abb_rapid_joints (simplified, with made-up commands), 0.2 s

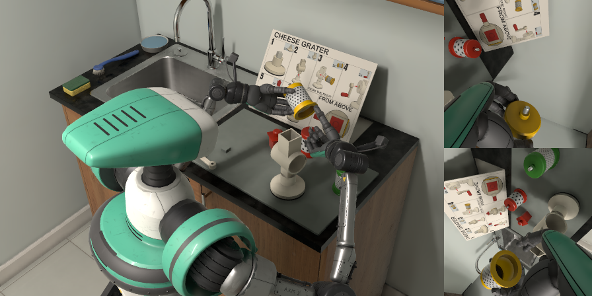R joints 52 31 -31 107 -92 61 -34, 514 28 307, 17 93 31, 23 27 -94, 92, tips 15 -7 124, 24 101 125, 6 101 125, -10 40 66, -22 39 59. L joints 29 13 6 127 48 -77 125, 531 142 327, 49 -83 26, -68 -17 71, 52, tips 14 -14 124, 21 -81 125, 4 -82 126, -13 -78 122, -27 -77 109. Torso joints 299. Base. Camera -317 -853 1201, 40 66 -63, 84 -54 -4
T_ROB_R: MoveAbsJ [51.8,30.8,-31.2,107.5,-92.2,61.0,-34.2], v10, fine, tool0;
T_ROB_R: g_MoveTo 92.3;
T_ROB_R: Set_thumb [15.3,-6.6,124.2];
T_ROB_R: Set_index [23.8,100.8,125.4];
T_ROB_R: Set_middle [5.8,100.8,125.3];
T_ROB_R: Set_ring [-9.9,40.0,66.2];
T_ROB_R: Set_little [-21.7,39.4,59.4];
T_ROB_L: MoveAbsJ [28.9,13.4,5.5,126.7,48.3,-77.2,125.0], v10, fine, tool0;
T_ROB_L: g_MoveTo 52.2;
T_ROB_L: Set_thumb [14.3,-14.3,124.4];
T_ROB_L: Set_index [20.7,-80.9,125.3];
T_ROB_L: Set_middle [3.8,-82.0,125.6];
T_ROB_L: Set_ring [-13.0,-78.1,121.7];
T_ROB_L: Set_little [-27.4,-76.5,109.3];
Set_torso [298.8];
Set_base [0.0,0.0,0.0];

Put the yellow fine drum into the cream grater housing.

T_ROB_R: MoveAbsJ [51.9,30.9,-31.3,107.5,-92.3,61.0,-34.2], v10, fine, tool0;
T_ROB_R: g_MoveTo 92.1;
T_ROB_R: Set_thumb [15.2,-6.7,124.1];
T_ROB_R: Set_index [23.8,100.7,125.4];
T_ROB_R: Set_middle [5.9,101.3,125.3];
T_ROB_R: Set_ring [-10.0,40.0,66.7];
T_ROB_R: Set_little [-21.6,39.4,59.3];
T_ROB_L: MoveAbsJ [29.6,14.0,2.9,127.6,47.6,-75.1,130.8], v100, fine, tool0;
T_ROB_L: g_MoveTo 37.6;
T_ROB_L: Set_thumb [14.7,-51.3,114.4];
T_ROB_L: Set_index [20.2,-60.2,121.9];
T_ROB_L: Set_middle [4.0,-68.5,122.8];
T_ROB_L: Set_ring [-12.1,-70.7,120.5];
T_ROB_L: Set_little [-27.4,-76.4,109.4];
Set_base [-0.1,-0.1,0.0];
